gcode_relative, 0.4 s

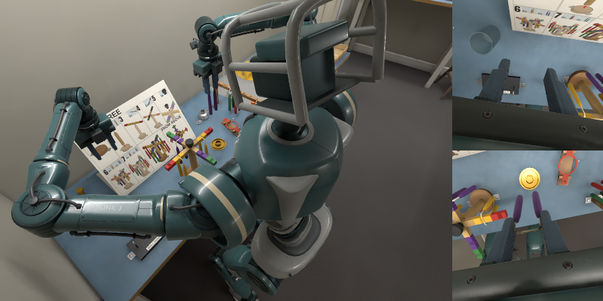R 434 -126 318, 0 0 -100, 12 -99 0, 33. L 500 285 256, 0 -1 -100, 1 -100 1, 46. Base. Camera -150 354 851, 47 -44 -76, -70 -71 -3

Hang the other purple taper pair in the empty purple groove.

T1 G91 G1 X-56.8 Y78.2 Z11.6 A0.0 B0.0 C0.0 S31.0
